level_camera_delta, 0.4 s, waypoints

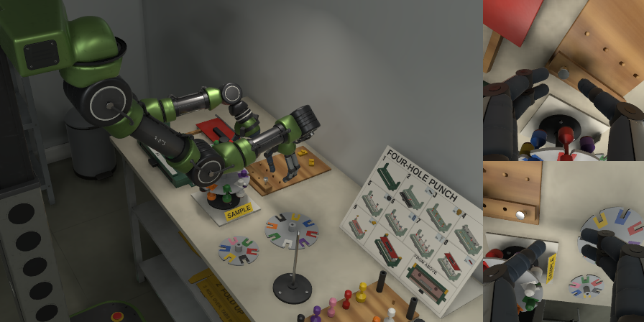R 149 1106 1477, 0 100 1, 73 1 -68, 44, tips 0 -31 145, 12 30 146, -12 30 146. L 44 1162 1646, 0 100 0, 89 0 -46, 36, tips 0 27 146, 12 -26 146, -12 -26 147. Base. Camera 2038, 1 58 81, 100 -2 0

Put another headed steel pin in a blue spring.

R500500500500500500502t500499500i500501500m500501500 L501522499500500500485t500492500i500508500m500508500 B500500500
